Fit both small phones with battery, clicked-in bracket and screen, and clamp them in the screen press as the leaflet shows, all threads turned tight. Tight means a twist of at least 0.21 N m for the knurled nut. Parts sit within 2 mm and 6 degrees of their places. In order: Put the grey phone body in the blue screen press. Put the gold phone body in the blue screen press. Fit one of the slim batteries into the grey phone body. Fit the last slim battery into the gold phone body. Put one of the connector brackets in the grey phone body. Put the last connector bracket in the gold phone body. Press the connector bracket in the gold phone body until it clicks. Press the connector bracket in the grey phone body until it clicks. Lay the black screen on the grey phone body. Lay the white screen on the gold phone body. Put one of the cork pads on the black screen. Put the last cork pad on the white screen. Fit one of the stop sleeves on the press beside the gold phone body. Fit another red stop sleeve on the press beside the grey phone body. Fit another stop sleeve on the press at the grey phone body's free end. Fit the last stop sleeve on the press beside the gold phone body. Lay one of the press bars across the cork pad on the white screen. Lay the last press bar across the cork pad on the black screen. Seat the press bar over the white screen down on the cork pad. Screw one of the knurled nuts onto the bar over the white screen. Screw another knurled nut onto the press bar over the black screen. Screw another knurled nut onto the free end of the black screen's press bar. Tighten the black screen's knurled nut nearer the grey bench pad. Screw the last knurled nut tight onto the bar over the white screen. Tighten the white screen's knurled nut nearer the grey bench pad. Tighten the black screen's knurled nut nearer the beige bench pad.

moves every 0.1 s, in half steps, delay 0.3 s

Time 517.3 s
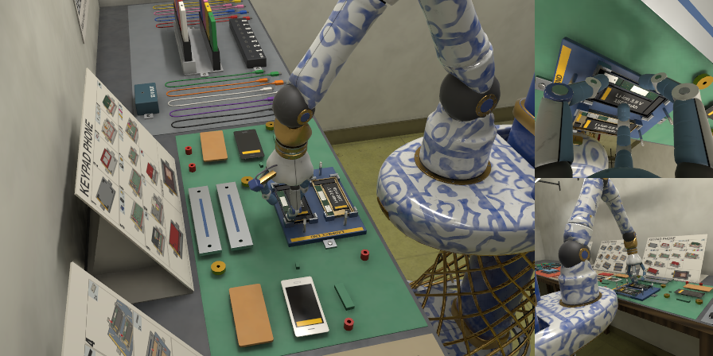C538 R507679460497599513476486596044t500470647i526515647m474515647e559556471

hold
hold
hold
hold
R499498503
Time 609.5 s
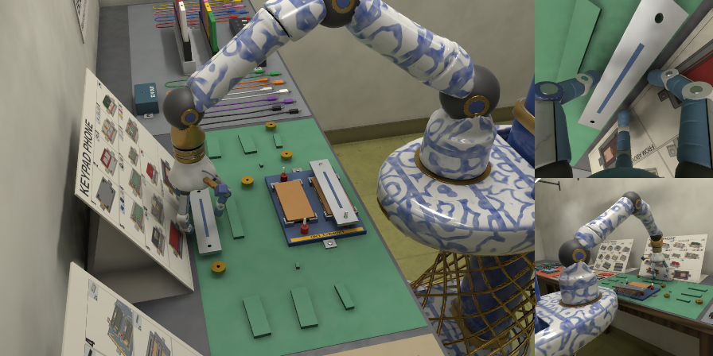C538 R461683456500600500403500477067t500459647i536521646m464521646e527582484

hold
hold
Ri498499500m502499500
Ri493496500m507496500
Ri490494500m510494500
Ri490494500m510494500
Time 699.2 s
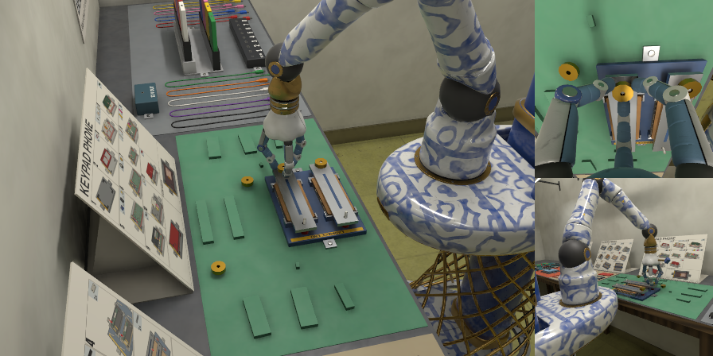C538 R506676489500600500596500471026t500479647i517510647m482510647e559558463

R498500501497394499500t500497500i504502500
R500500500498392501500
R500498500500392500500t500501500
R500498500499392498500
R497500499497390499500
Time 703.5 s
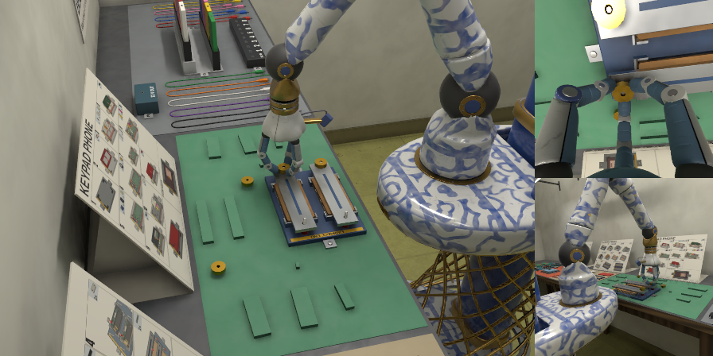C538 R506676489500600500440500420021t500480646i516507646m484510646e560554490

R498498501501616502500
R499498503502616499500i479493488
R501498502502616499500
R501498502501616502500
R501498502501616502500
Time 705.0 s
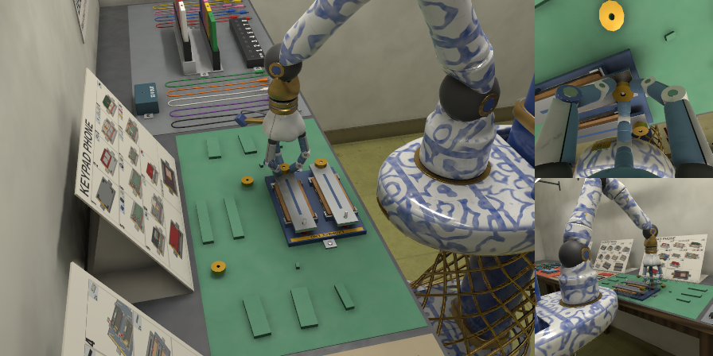C538 R506676489500600500576500565021t500480646i515508646m484510646e559556470

R502496499502606499500
R500496500502566499500
Rt500513494i482497491m517488490
Rt500510495i484498493m513489492
R500496500500500500500t500512494i482497491m516488490
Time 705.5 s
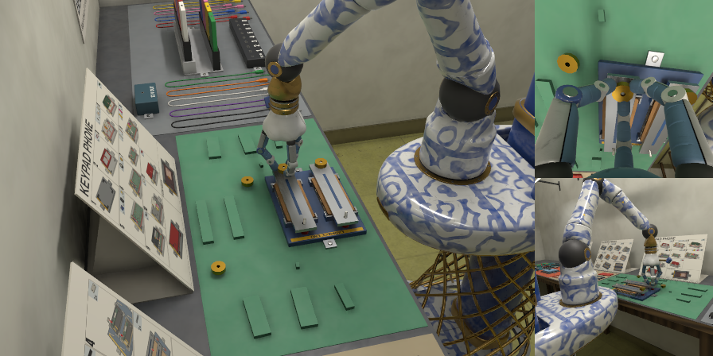C538 R506676489501600500597499475021t500481646i515508646m484510647e558559461

Rt500510496i487496494m513490493
Rt500503499i495499498m505497498
Rt500499500i501500500m499500500
Rt500499500i501501500m499500500
Rt500498500i501501500m499500500
Rt500498499i501501499m498501499
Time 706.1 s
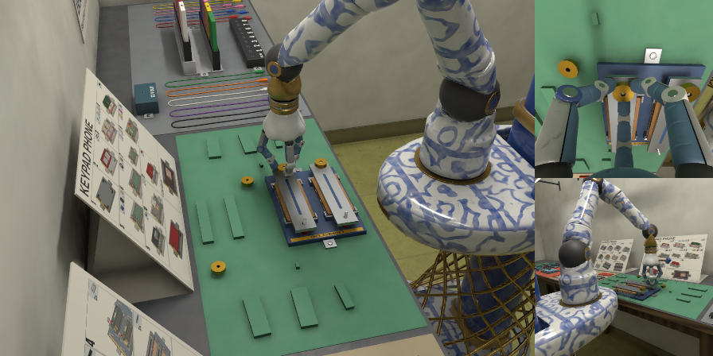C538 R506676489500600500597499474024t500479647i516509647m483511647e558559461

Rt500495499i505503499m495503499
Rt500495500i506504500m495503500
Rm496502500
Ri503502501
hold
R500498500
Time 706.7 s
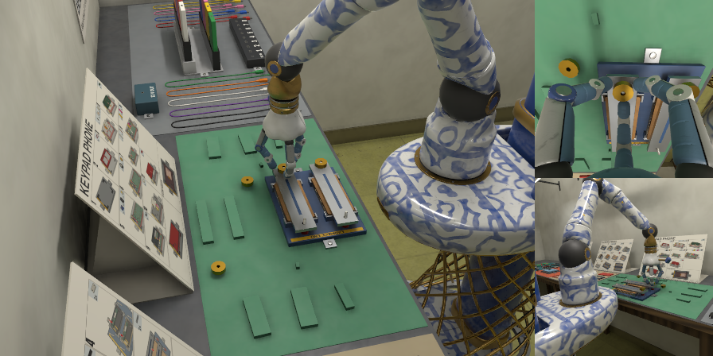C538 R506676489500600500597499474036t500474646i521512646m477513647e559559461

R500492500i501500500
R498478501500494500500
R496468501500482500500
R486474500500458500500
R476486499500436500500
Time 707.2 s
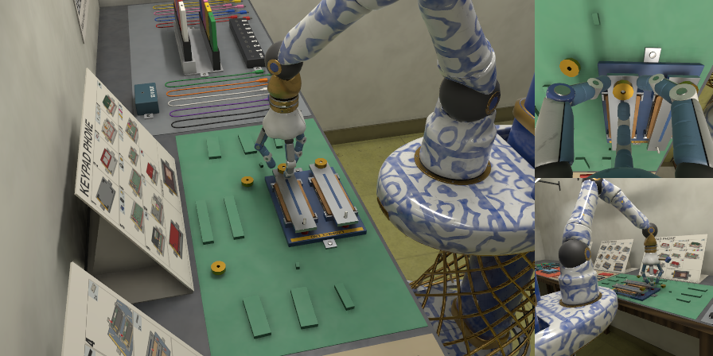C538 R506674489500600500597500476039t500473646i524514647m476514647e560558461

R471496500499420498500
R468498499499412498500
R468500499498410501500
R468502499498410501500
R468504499500410500500
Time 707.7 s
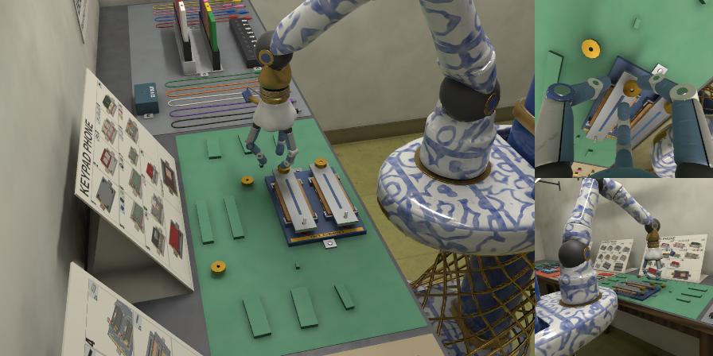C538 R499670489501600500593499537039t500473646i524514647m476514647e558557466

R468506499499408498500
R468510499497410499500
R469514501498412501500
R474520500498420501500
R478526500498434501500
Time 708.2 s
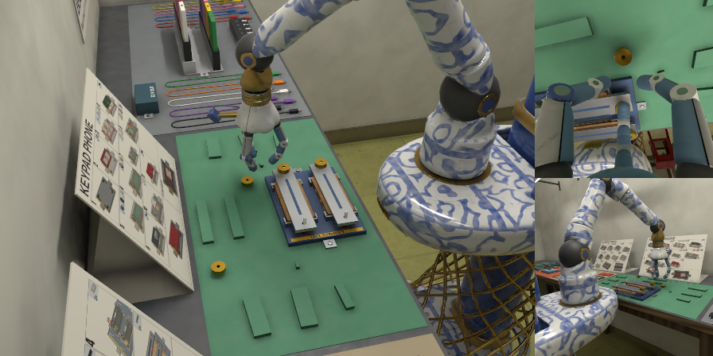C538 R490672489501600500531500595039t500473646i524513647m476514647e552560471

R484530501500456500500
R490530499500474500500
R496518498
R500506500498498501500
hold
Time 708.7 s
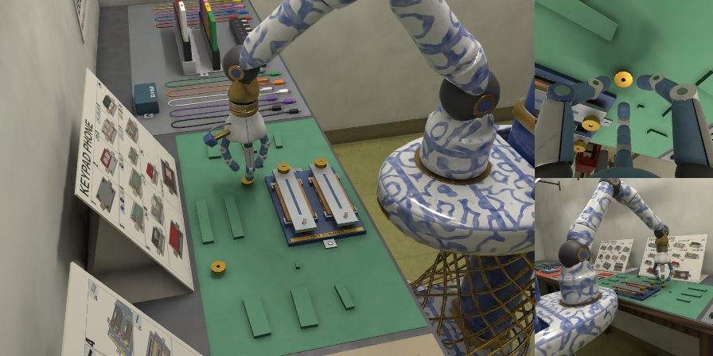C538 R485679489501600500477500597039t500473646i524513647m476514647e545564475

hold
R500508500
R502516499
R502518499
R501518502
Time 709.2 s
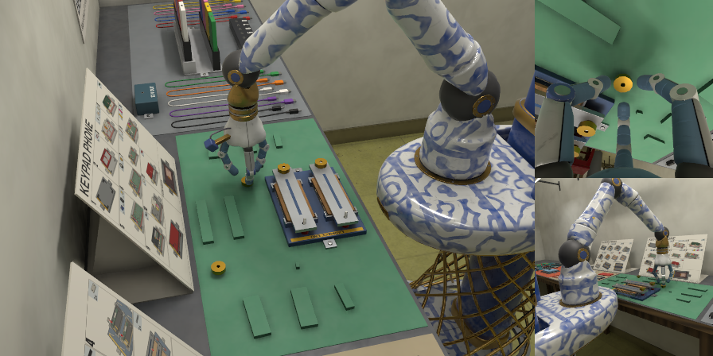C538 R485680488500600500477500597039t500473646i524513647m476514647e544564475

R501516502
R500510500
R500504500
hold
hold
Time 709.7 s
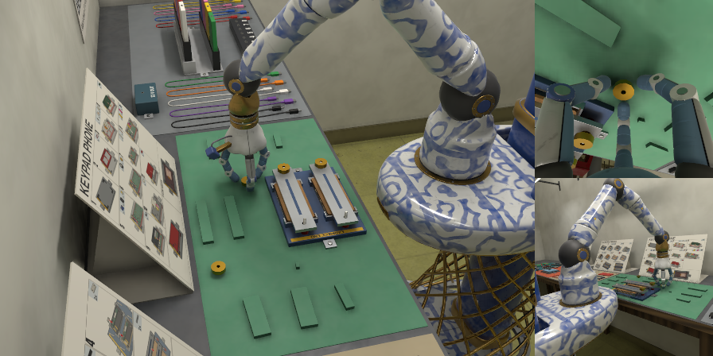C538 R485685488500600500477500597039t500473646i524513647m476514647e542566475

Rt500502500i497499500m502499500
Rt500505500i495498500m504498500
Ri495497500
Rt500505500i495497500m504498500
Rt500505500i495497500m504497500
Rt500505500i495497500m504497500
Rt500499500i499499500m504497500
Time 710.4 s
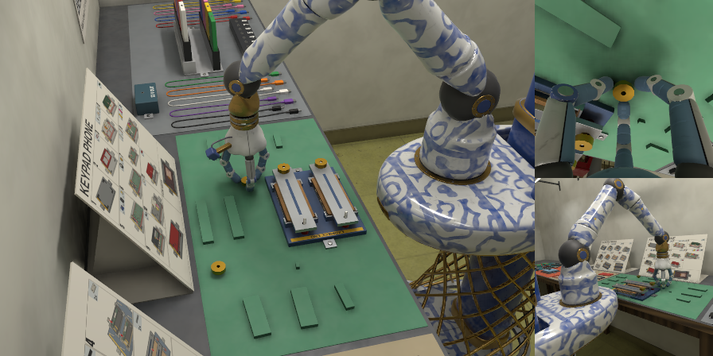C538 R485685488500600500477500597030t500477646i519511647m480512647e542566475

Rt500502499i496497498m503499499
Rt500507497i491494495m508496496
Rt500513495i485492492m513493493
Rt500513494i484491491m514492492
hold
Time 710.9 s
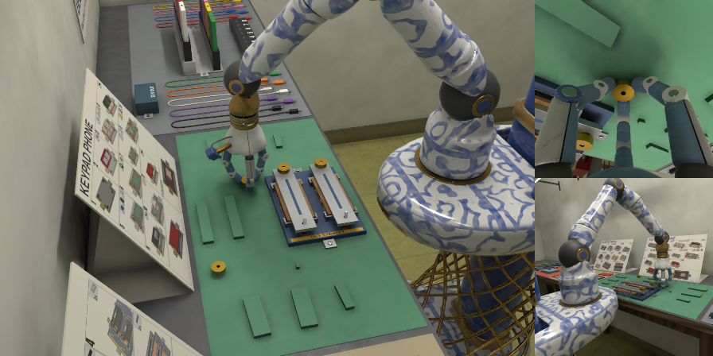C538 R485685488500600500477500597024t500479647i517509647m483510647e542566475

hold
R500496500i485490492
R500492500500498500500
R501478497500492500500
R502462496500482500500
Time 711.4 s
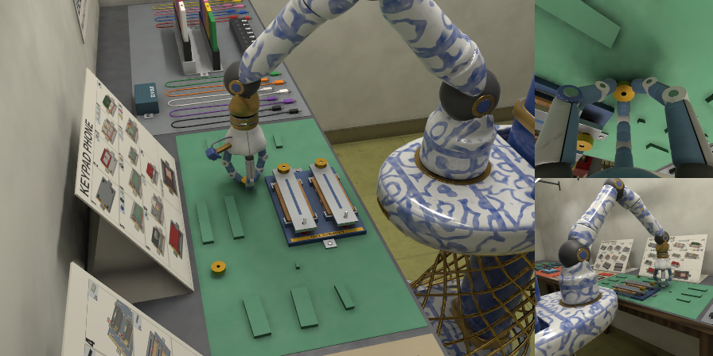C538 R485685488500600500477500597021t500481646i516510646m484509646e542566475

R508456490500460500500
R512458482500440500500
R516466477499424498500
R518472476499412498500
R518478476499408498500
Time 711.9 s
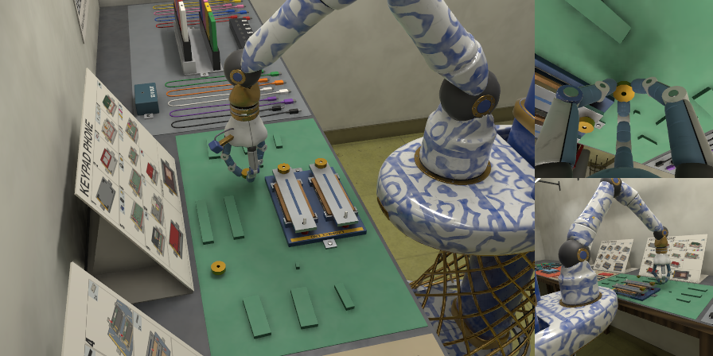C538 R486677487500600500455500589021t500481646i516510646m484509646e549561477

R518484476499410498500
R519488474499410498500
R519490474499410498500
R518494476499410498500
R518494476499408498500
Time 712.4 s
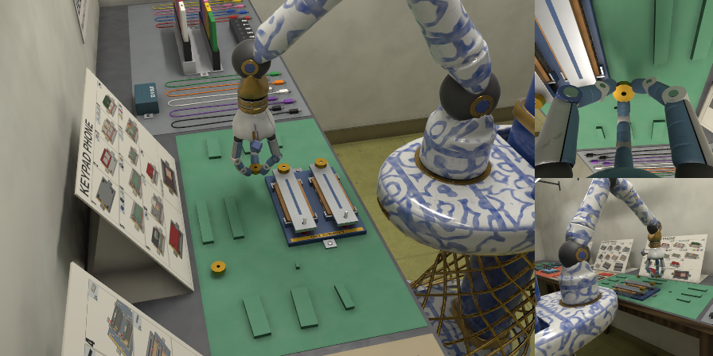C538 R491670480500600500403500525021t500481646i516510646m484509646e555556480

R518496476499410498500
R520496475497410499500
R517496475497410499500i486489492m514493493
R518498476499410498500
R519500474499408498500
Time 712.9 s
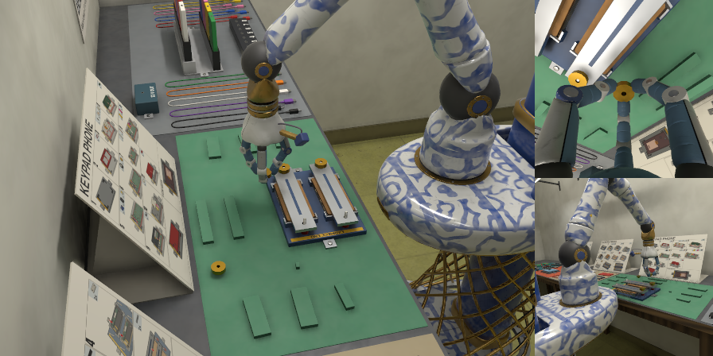C538 R497669473501600500419501442021t500481646i516510647m484509646e559554483

R517500475498410501500
R518500476498410501500
R520498475499410498500
R520498475499408498500
R518500476499410498500
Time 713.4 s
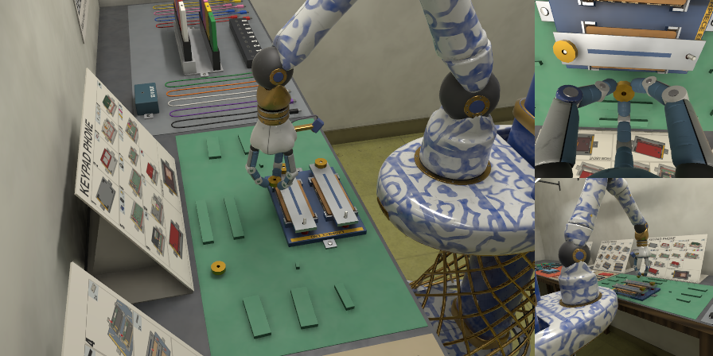C538 R502669466500600500493500400021t500481646i516509647m484510646e561553485

R518500476498410501500
R519500474498408501500
R520498475499410498500
R518498476499410498500
R518500476497408499500i485490492m513492493
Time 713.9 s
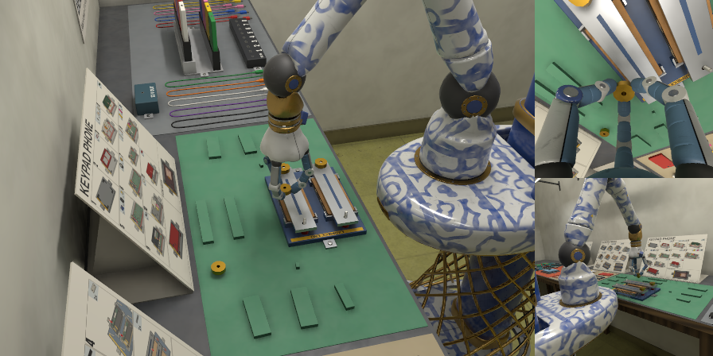C538 R507668459500600500573500431021t500481646i516509647m484510646e562553486

R520500475498408501500
R518500476500410500500
R518498476500412500500
R515502478497422499500
R514504481497434499500e484508520
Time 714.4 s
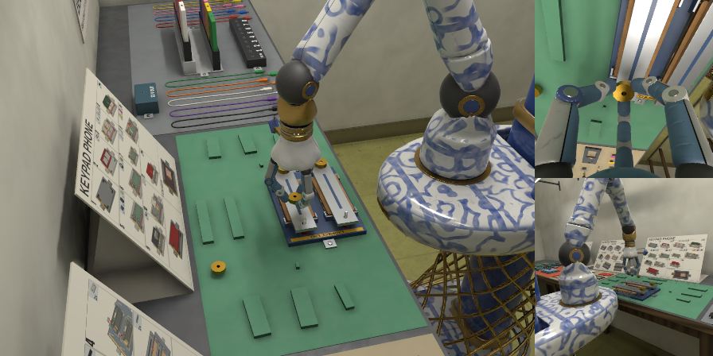C538 R512668452500600500599500512022t500481646i516509647m484509646e562553488

R510510486499452498500e475514528
R507514493500468500500e473518528
R502510496500484500500e483512518
Re494504506
hold
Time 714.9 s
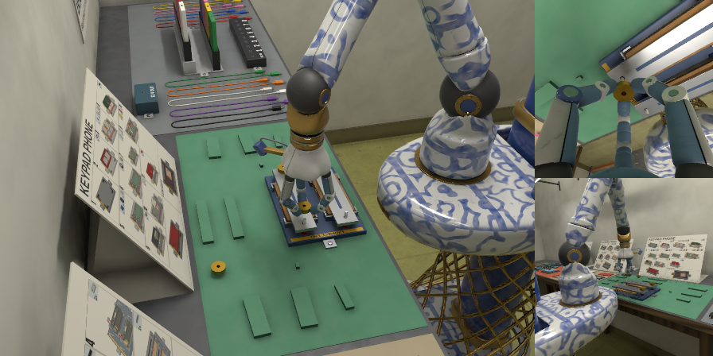C538 R516670447501600500574500568021t500481646i516509647m484509646e557555493

hold
R500500500
R500504500e491504508
R500510500m512491493e486508512
R500514500e485510510
R502514499e485510510
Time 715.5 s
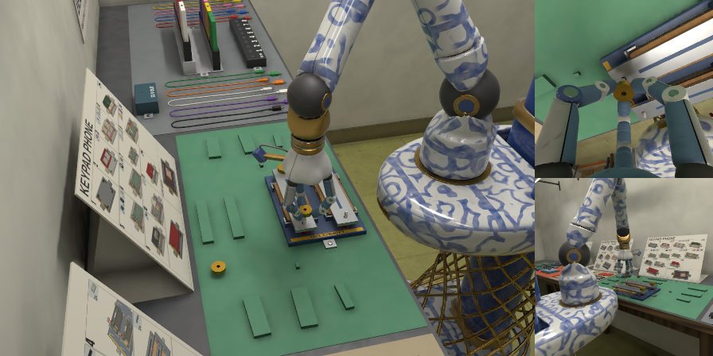C538 R516671447501600500571500571021t500481646i516509647m484509646e556556494

R502514499498498501500e485510510
R500510500e488510508
R500508500500500500500e490508507
Re493506504
hold
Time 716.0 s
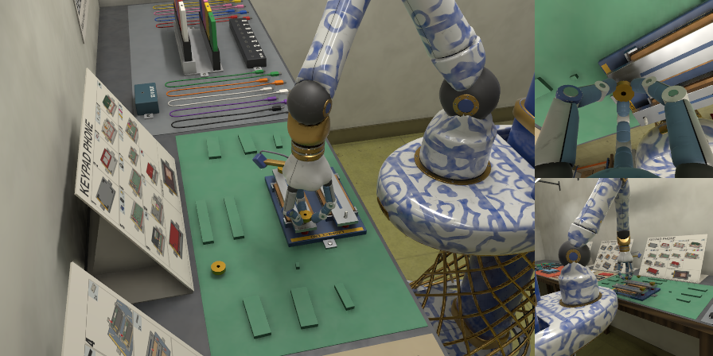C538 R516675447500600500570500571021t500481646i516509647m484508646e552559497

Rt501511495m513493493
hold
R500502500500508500500t501514494i482489490m516492492
R500502500500548500500t501515493i480488488m517491491
R502504499500592500500i479487487m518490490
R502504499502610499500
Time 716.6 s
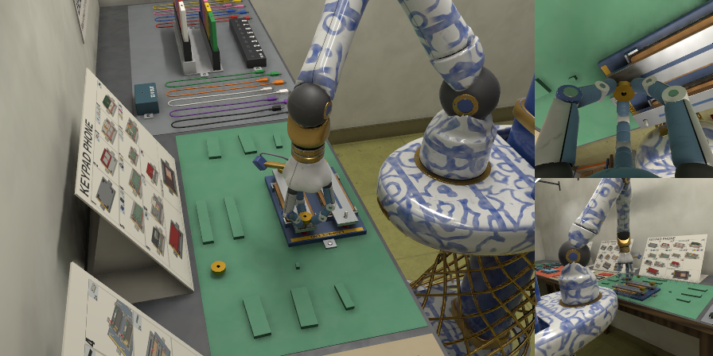C538 R516676447500600500571500570021t500481646i516509647m484508646e551560498

R500502500502614499500t501516492
R500502500502614499500
R502502499500614500500
R502500499500614500500
R502500499502614499500
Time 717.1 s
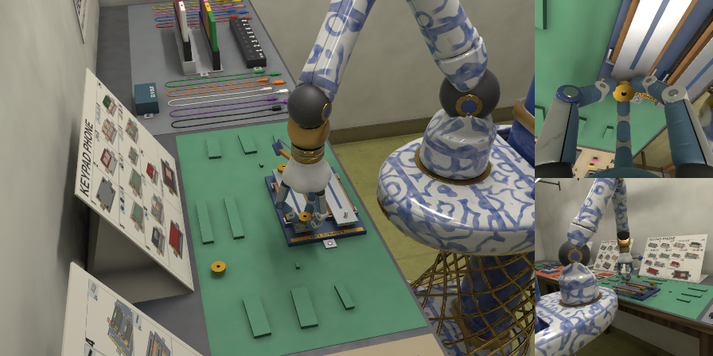C538 R516676447500600500599500489021t500481646i517508646m484508646e555556489

R502502499502616499500
R502500499502616499500
R502500499502614499500
R502502499501614502500t501516492i479489487m517492490
R502500499501614502500
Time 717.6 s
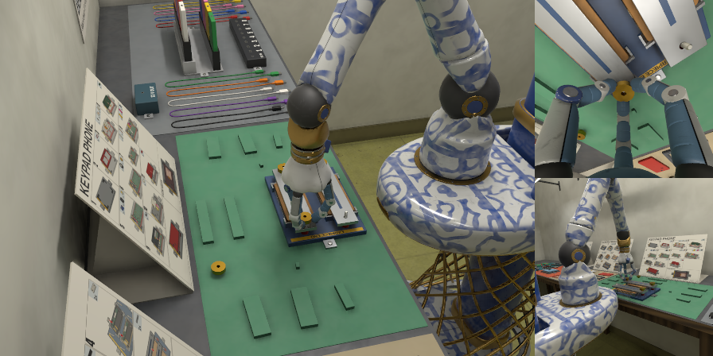C538 R516676447500600500537500407021t500481646i516508646m484508646e559554482

R502500499500614500500
R502500499500616500500
R502500499500616500500t501516492i481488488m519492490
R499500498500614500500
R499500498500614500500
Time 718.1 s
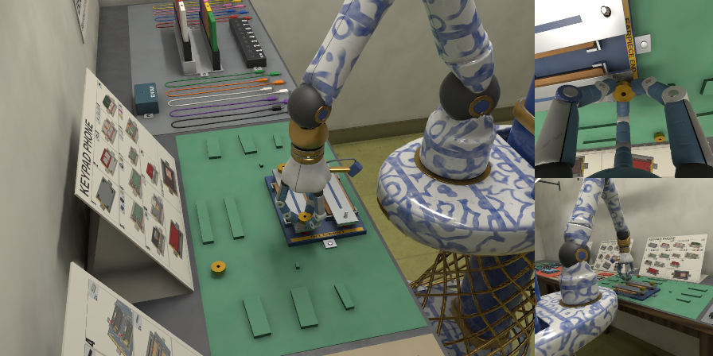C538 R516676447500600500435500424021t500481646i515509646m483508646e562553476

R499500498500614500500
R499500498500614500500
R499500498501616502500
R499500498503616501500
R499500498500616500500
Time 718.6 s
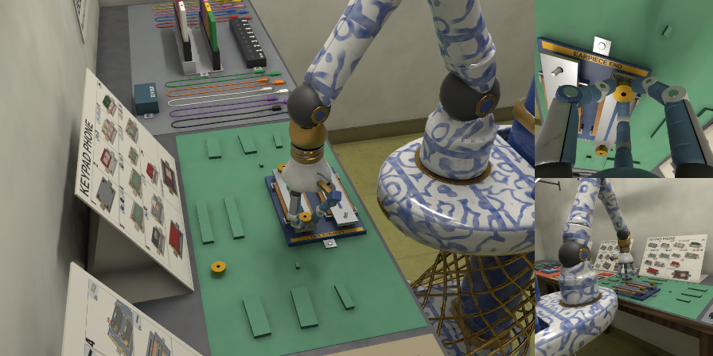C538 R516676447500600499402500522021t500481646i516509646m484509646e565553471

R498500501501614502500
R498498501501614502500
R500500500501614502500
R498500501501614502500
R500498500500614500500e506502487
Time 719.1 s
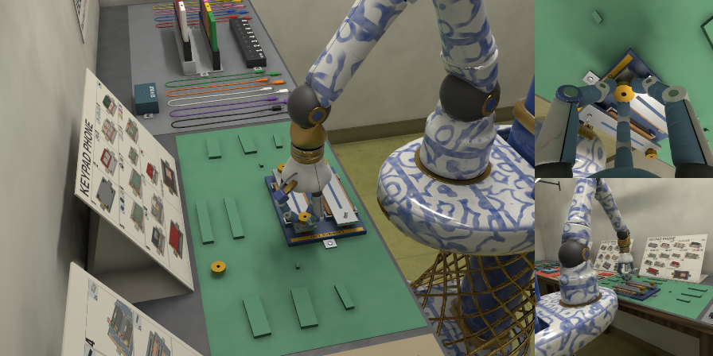C538 R516676447500600500474500597021t500482646i516509646m484509646e567553466

R500498500500612500500
R499500503501610502500
R501500502501596502500
R501498502502582499500e514506470
R501500504502572499500e524516439
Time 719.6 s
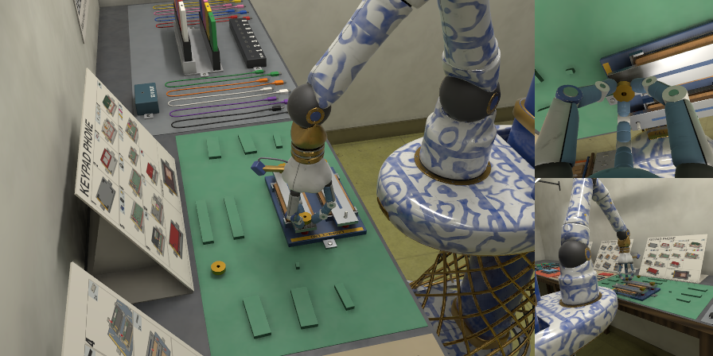C538 R516676446500600499573500568021t500482646i516509646m484509646e569554461

R501498502501544502500
R501498502501514502500
hold
hold
Rt501509496i488493494m510495495e503504491
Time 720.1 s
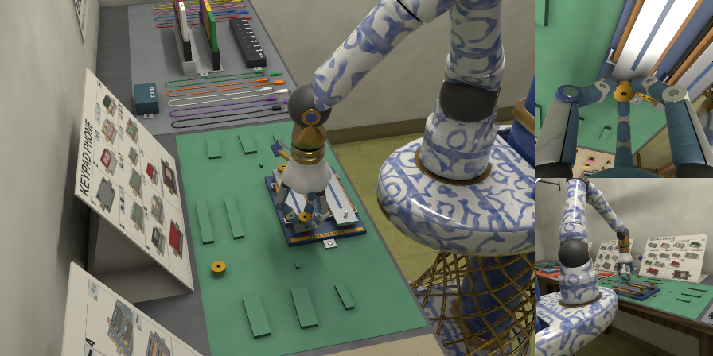C538 R516676446500600500599500513021t500482646i516509646m484509646e573556452

R501498504500496500500t500501500i499499500m501499500
R501498504500492500500t500499500i501500500m499500500
R501500502500484500500t500499500i501501500m499501500
R501500502502450499500t500499499i502501499m500501499
R501498502501416497500t500498499i503501499m499501499
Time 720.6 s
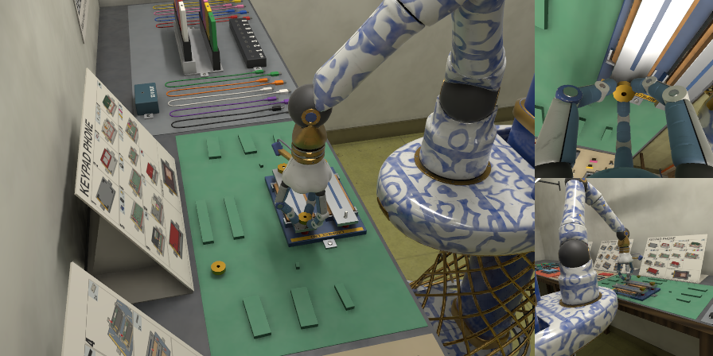C538 R516676446500600500599500514023t500480646i517509647m482509646e574556451

R500498500499396498500t500496500i504502500m498502500
R497498499499390498500t500496500
R497498499499388498500
R498498501497386499500t500499500i502501500m498501500
R500498500497386499500
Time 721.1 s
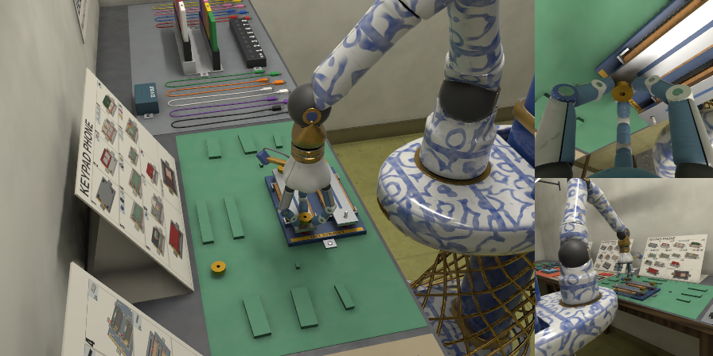C538 R516676447500600500569500573030t500476646i520511646m480511646e571555456

R500498500500388500500i501501500
R499500498500390500500m499501500
R499500498499388498500
R500500500499388498500
R500500500499388498500
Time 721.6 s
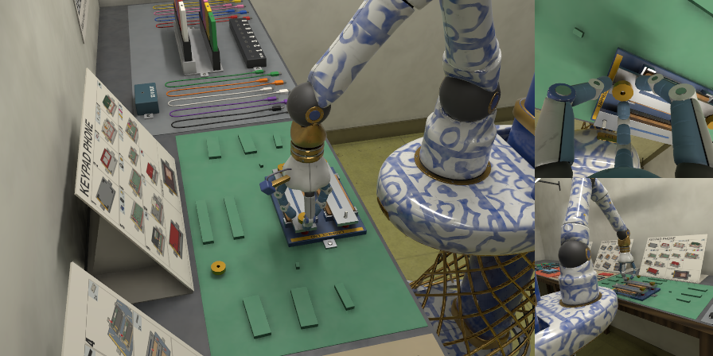C538 R516675447500600500467500594035t500474646i522512646m478512646e569553463

R500498500499388498500
R500498500499386498500
R502500499499388498500
R502500499499388498500
R502500499497388499500
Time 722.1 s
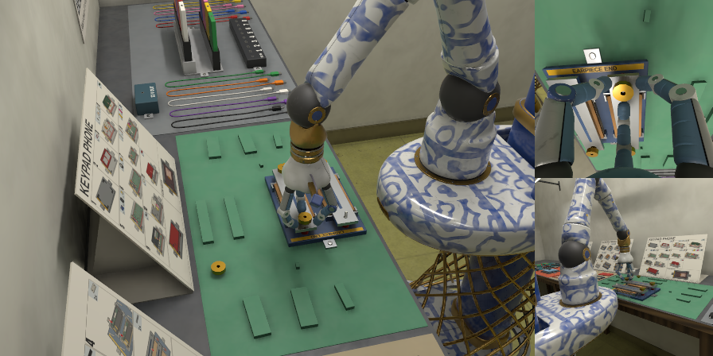C538 R515675447500600500401500515036t500474646i522513646m478513646e566553468

R500500500497388499500
R500500500500386500500
R502500499500388500500
R502500499499388498500
R501500502499386498500e493500512
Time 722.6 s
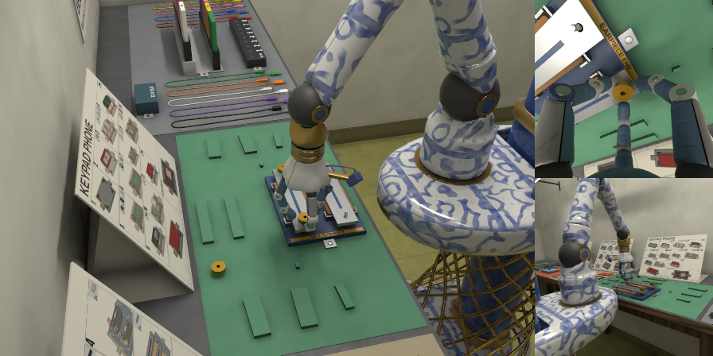C538 R516675447500600500440500420036t500474646i522513646m478513646e564553473

R501500502500388500500
R502500499500388500500
R500500500499388498500
R498500501497388499500
R499500503498388501500
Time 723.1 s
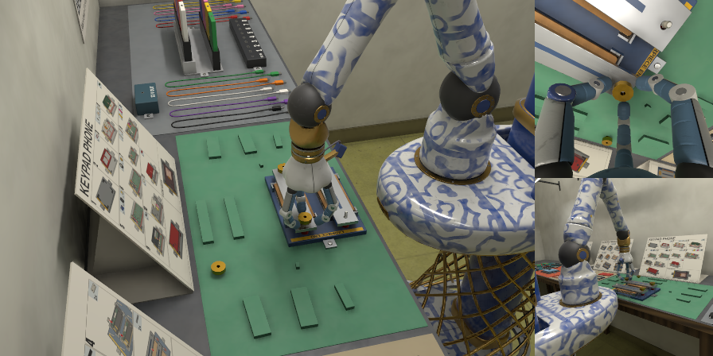C538 R516675447500600500543500410036t500474646i522513646m478513646e562553477

R501500502500388500500
R500500500500388500500
R500500500499386498500
R501500502499386498500e483510535
R500502500497394499500e471518555
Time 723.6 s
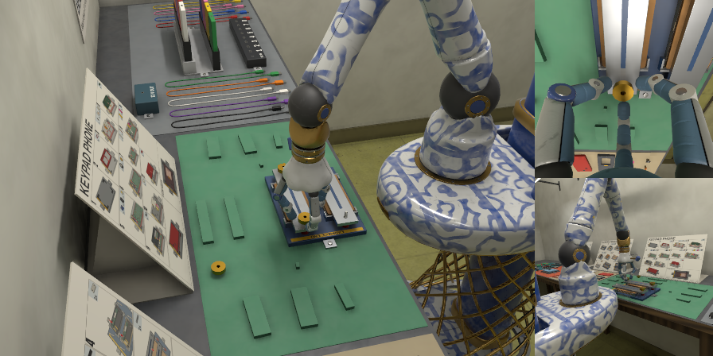C538 R516675447500600500600500496036t500474646i522513646m478513646e559554483

R500500500498436501500
R498498501498480501500
Re495502508
hold
hold
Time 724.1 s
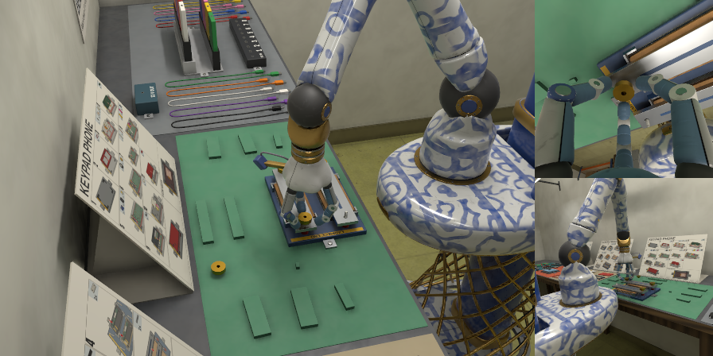C538 R516675447500600500570500571036t500474646i522513646m478513646e555557491

Rt500501500i498499500m502499500
Rt500504500i496498500m503498500
Rm503498500
Rt500503500i496498500m503498500
Rt500503500i496498500m504498500
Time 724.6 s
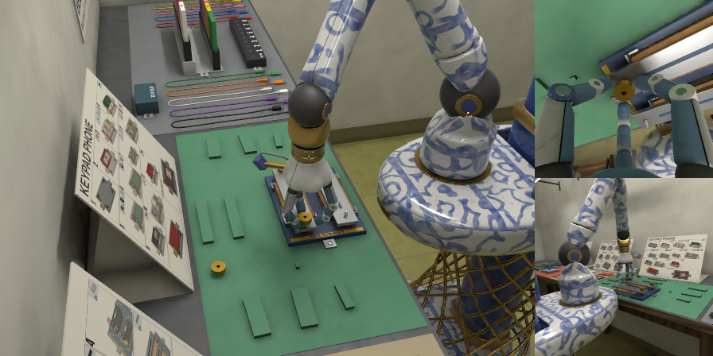C538 R516675447500600500570500571034t500475646i522512646m478513646e554557492

Rt500504500i496498500
Rt500499500i501500500m504498500
Rt500498500i501500500m504498500
Rt500506498i492495496m506496497
Rt500511496i485492493m512493493
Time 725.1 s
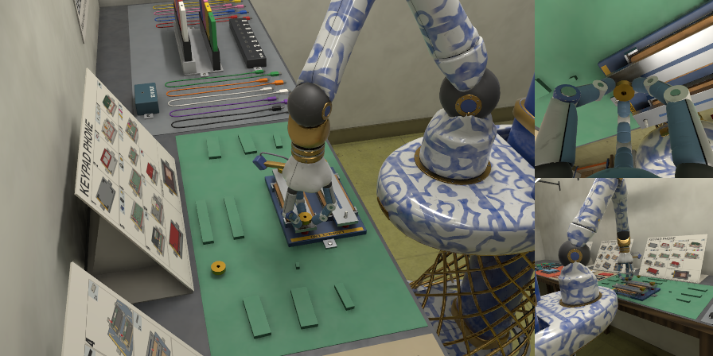C538 R516675447500600500570500571026t500478646i518510647m484510647e554557492

R500500500500508500500t500508497i489494495m508495495
R500500500500548500500t500508497i488493495m510495495e500502500
R500500500502590499500t500510496i486492493m512494494
R500500500502608499500t500511495i484491492m514493492
R502500499501612502500t500513494i483491490m516492491
R502500499501614502500t500514493i481489489m518491490
